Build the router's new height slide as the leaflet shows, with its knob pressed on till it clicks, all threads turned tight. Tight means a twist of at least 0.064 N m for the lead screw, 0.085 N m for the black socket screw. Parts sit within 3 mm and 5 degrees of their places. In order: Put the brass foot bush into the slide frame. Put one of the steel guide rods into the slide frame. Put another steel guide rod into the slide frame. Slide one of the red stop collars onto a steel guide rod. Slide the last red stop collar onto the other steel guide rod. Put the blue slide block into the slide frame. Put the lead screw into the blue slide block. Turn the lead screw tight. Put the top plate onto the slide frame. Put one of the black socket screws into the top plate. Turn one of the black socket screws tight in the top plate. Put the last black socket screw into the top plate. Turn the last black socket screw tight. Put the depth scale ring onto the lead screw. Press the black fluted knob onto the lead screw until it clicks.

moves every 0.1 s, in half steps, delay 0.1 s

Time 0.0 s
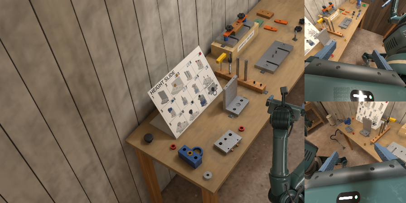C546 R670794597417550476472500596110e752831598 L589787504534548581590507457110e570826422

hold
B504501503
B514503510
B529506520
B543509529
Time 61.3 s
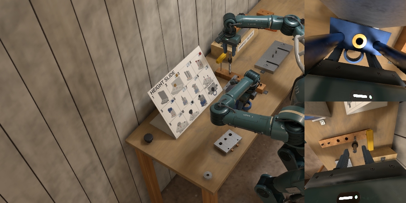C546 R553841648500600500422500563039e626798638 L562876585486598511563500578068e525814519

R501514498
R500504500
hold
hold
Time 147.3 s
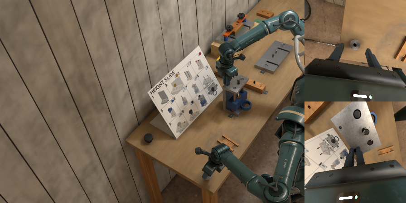C546 R541839590499600501554502416008e612767607 L506875485476595520563500578066e561810413

hold
R500500500500500500500
hold
hold
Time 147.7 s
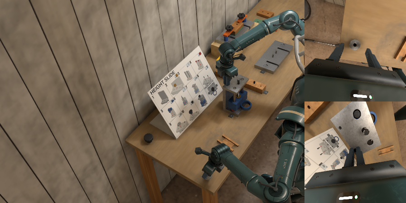C546 R541839590498600501554502416008e612767608 L506875485476595520563500578066e561810413

hold
R501500503501452498510
R501502503501406498500
R501502503501384498500
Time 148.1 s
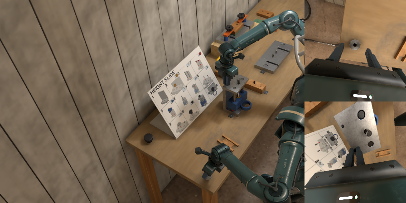C546 R541839590499600501571502429012e612767608 L506875485476595520563500578066e561810413

R500500500501384498500
R498500499503382499500
R498500499501384498500
R500500500501384498500
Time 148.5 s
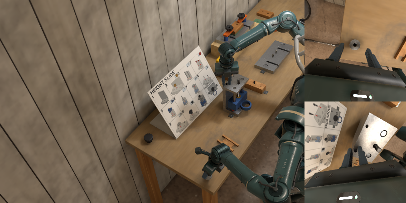C546 R541839591498600502600501505018e611772613 L506875485476595520563500578066e562810413

R500500500501382498500
R501500498501382498500
R500500500501384498500e499516510
R500500500501384498500
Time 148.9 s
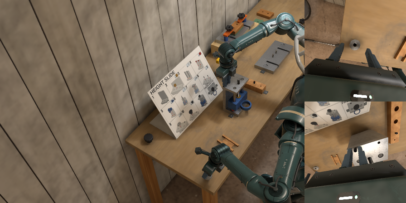C546 R541839591499600501564500577018e611777616 L506875485476595520563500578066e562810413

R500500500501382498500
R500500500501384498500
R500500500501384498500
R501500498501384498500
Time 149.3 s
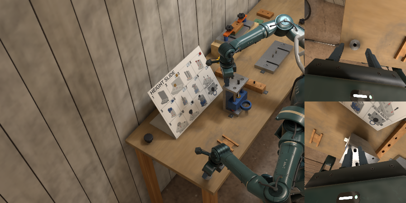C546 R541839591499600502496498600018e610781618 L506875485476595520563500578066e561810413

R500500500501384498500e498512506
R500500500501384498500
R500500500501384498500
R500500500501382498500
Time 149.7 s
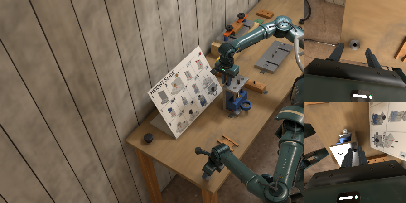C546 R541839591499600502423498564018e610784620 L506874485476595520563500578066e561810413

R500500500501382498500
R500500500501384498500
R500500500501384498500
R500498500501384498500
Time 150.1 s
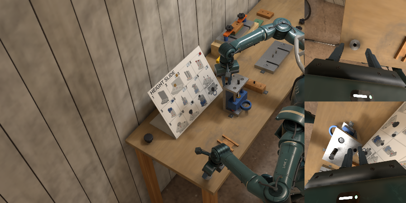C546 R541839591498600502403499476018e609788621 L506875485476595520563500578066e561810413

R500500500501382496500e498506499
R501500498501382496500
R499500497501384498500
R498500499501384498500
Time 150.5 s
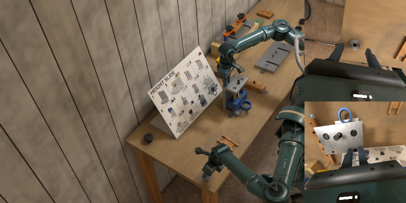C546 R541839591499600502453501412018e609790621 L506875485476595520563500578066e561810413

R499500502501398498482
R500500500500474500500
R500500500499558502500
R500500500499602502500
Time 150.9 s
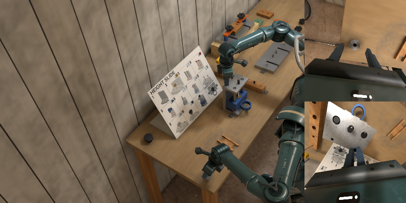C546 R541839591499600501493501400009e609792622 L506875485476595520563500578066e561810413

R501500498499612502500e503484497
R501500498499612502500
R501500498499612502500
R501500498499612502500
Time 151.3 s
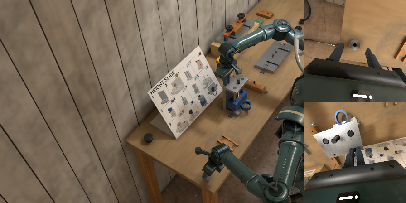C546 R541839591498600502424500435008e609789621 L506875485476595520563500578066e561810413

R501502498499610502500
R499502497497610501500
R499502497497612501500
R499502497499612504500e504482495
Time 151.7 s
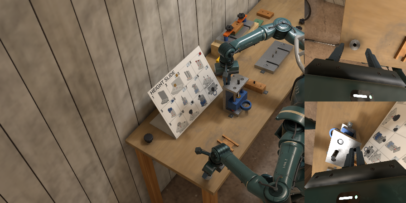C546 R541839591499600502400499499008e609787621 L506874485476595520563500578066e561810413

R499502497499612504500
R499502497499610504500
R498502499499612502500
R498502499499612502500
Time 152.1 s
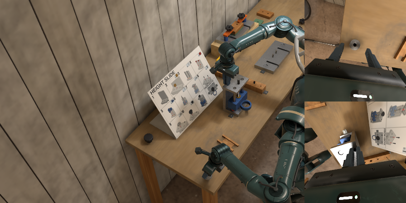C546 R541839591499600501437498577008e610784620 L506874485476595520563500578066e562810413

R498502499499612502500
R498502499499612502500e503478490
R498502499501612503500
R497502501501610503500
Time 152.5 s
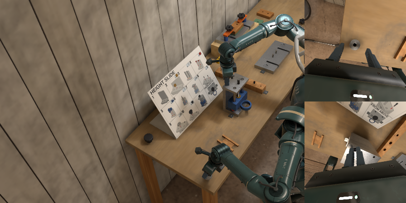C546 R541839591499600501502499600008e610781618 L506874485476595520563500578066e562810413

R497502501501610503500
R497502501501612503500
R497502501501612503500
R497502503499612502500
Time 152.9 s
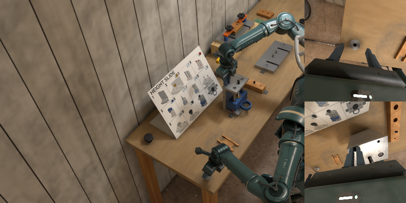C546 R541839590499600501573500569008e611777616 L506874485476595520563500578066e561810413

R499502504499612502500
R499504504501612503500
R499504504501612503500e502474480
R499504502501612503500
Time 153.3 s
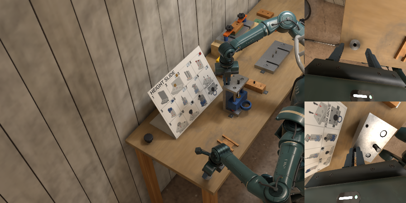C546 R541839590499600501599501486007e611773614 L506874485476595520563500578066e561810413

R499504502499608502500
R499504502499590502500
R499504502500568500500
R499504502500546500500
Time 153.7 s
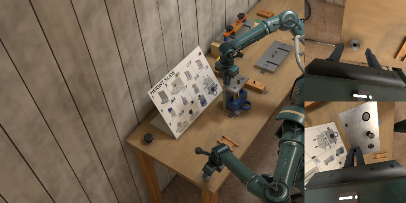C546 R541839590498600501572502430008e612768610 L506874485476595520563500578066e561810413

R499504502500528500500
hold
hold
hold
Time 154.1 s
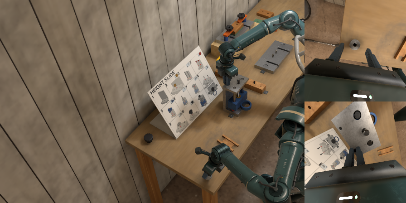C546 R541839590499600501554501416008e612767608 L506874485476595520563500578066e561810413

R500500500
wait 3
R500500500500500500510
R500500500500500500509
hold
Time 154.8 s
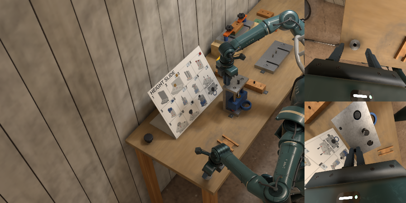C546 R541839590499600501554502416011e612767608 L506874485476595520563500578066e561810413

hold
R500502500500482500500
R497502501500440500500
R497502501501404498500
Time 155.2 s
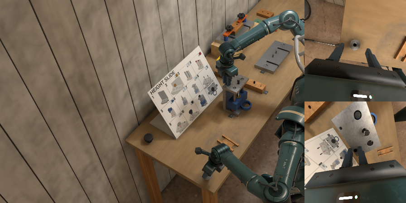C546 R541839590499600501558502418017e612767609 L506874485476595520563500578066e561810413

R499502502501386498500
R500500500501382498500
R501500498501384498500
R500500500501384498500
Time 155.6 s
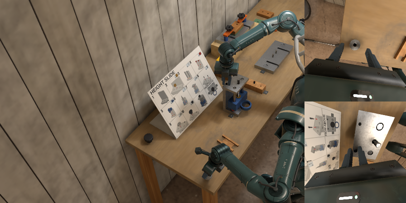C546 R541839591499600501598501480017e611772613 L506875485476595520563500578066e561810413

R500500500501384498500
R500500500500384500500
R500498500501384498500
R500494500501402498513e498510506
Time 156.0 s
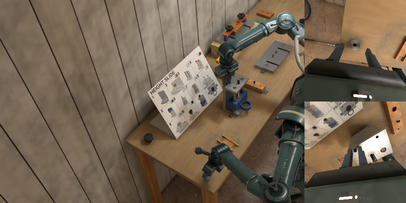C546 R541839591499600501581500559017e611777616 L506875485476595520563500578066e562810413

R498480499501444498500
R505464506500476500500
R521454526500478500500
R540456546498470499500
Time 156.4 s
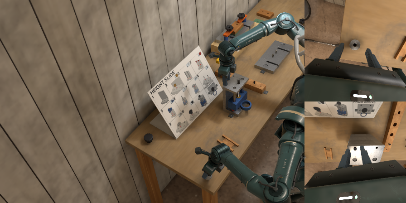C546 R541835591499600502545499589030e611777617 L506875485476595520563500578066e561810413

R557468560498464499500
R567490561498462499500
R573508563500462500500
R575522561499462497500
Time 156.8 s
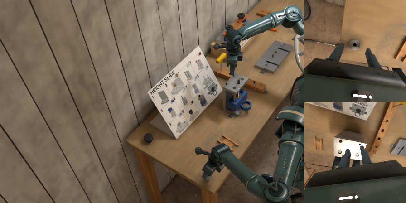C546 R552829602498600501522500598030e623775627 L506875485476595520563500578066e561810413

R574536557499462497500
R570550549499462497500e570524545
R564560543501462498500
R558568537500462500500
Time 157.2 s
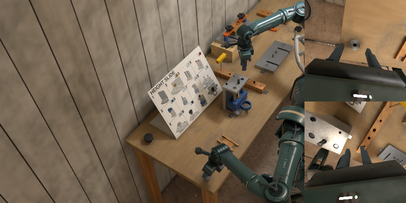C546 R567836614499600500494500600030e638780639 L506875485476595520563500578066e561810413

R553576531498460499500
R546582527499462497500
R537586522501462498500
R529580515500466500500
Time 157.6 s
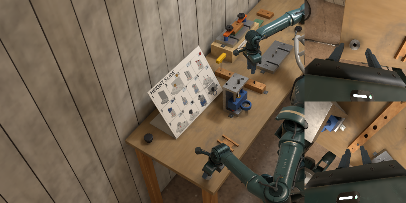C546 R578852621499600500467500594030e648788645 L506874485476595520563500578066e562810413

R522566511500474500500
R513544506500484500500
R505522504500492500500
hold
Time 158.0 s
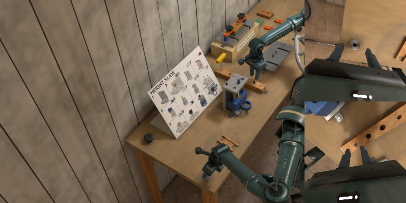C546 R583866624500600500449500586030e652795648 L506874485476595520563500578066e562810413

hold
hold
hold
R497518501e494498498
R497536501500500500494e492506500
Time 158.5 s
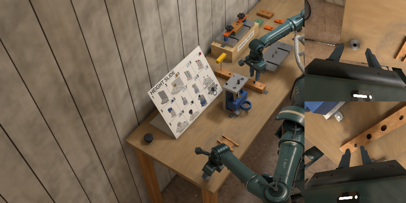C546 R583867624500600500448500586030e652796648 L506875485476595520563500578066e562810413

R499540502e493516502
R502534501
R500520500
hold
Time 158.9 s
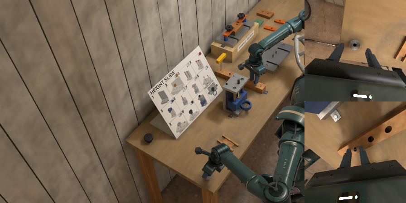C546 R583874624500600500448500586024e651798648 L506874485476595520563500578066e561810413

R500500500
hold
R500500500500500500476
R500500500
hold
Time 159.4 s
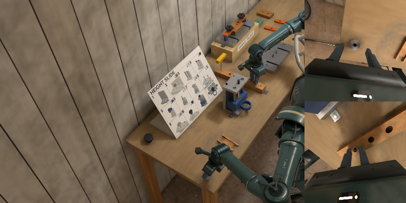C546 R583874624500600500448500586018e650799648 L506875485476595520563500578066e561810413

hold
hold
hold
R500496500
R500478500
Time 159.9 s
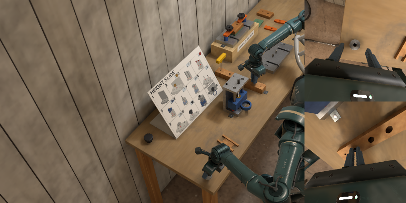C546 R583874624500600500448500586007e650799648 L506875485476595520563500578066e561810413

R498460499500498500500
R492450498500488500500
R485446493500474500500
R480444491500466500500
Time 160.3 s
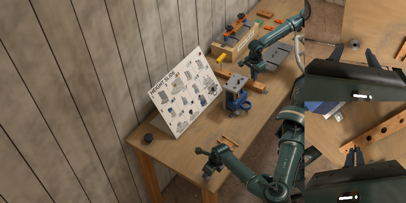C546 R582868624500600500445500584007e651796648 L506874485476595520563500578066e561810413

R476442490500464500500
R474440488500464500500
R471440487500462500500e475470486
R467440483500462500500
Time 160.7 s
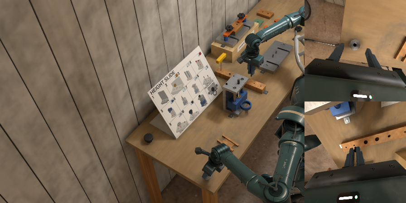C546 R577854621499600500424500565007e648792646 L506875485476595520563500578066e561810413

R466440483500462500500
R464442480500464500500
R462444480500464500500
R459446477500462500500
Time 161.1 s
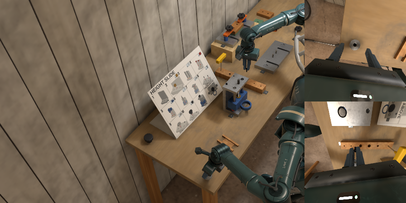C546 R571843618500600500411500545007e641786642 L506875485476595520563500578066e561810413

R457452476500462500500
R458458474500464500500
R458466472500464500500
R462474475500462500500
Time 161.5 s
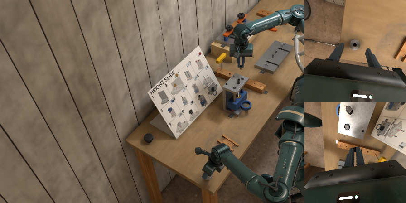C546 R561832612500600500401500516007e632783637 L506875485476595520563500578066e561810413

R465484477500462500500
R471494478500462500500
R477504480500464500500
R483512486500464500500
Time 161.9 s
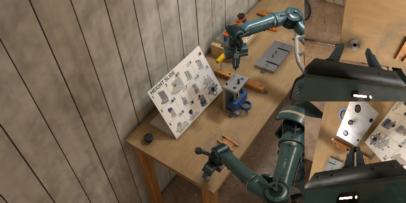C546 R554829607500600500401500488007e625782632 L506875485476595520563500578066e561810413

R487514488500466500500e488504492
R492512491499474502500
R495510494499484502500
R498508499498490499500
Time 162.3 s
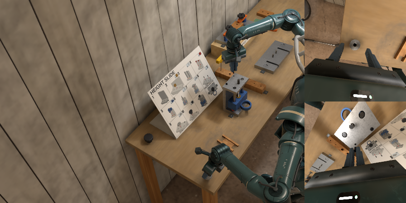C546 R552831605500600500405500469007e622783631 L506875485476595520563500578066e561810413

hold
R500500500500498500500
R501500498
hold
